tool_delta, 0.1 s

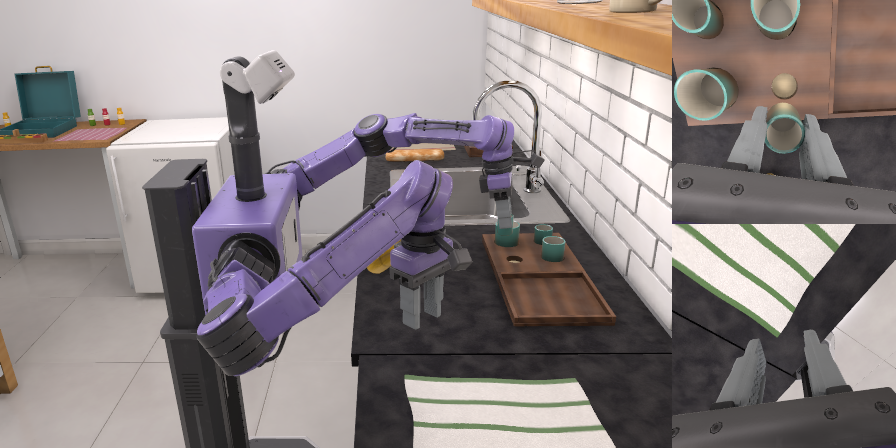R 111 508 831, 0 100 0, -76 0 -65, 40. L 375 556 1314, 17 98 -6, -29 0 -96, 35. Base. Camera 680, -2 38 92, 100 5 0

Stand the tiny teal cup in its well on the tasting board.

R500500500 L511501515500500500490 B500500500
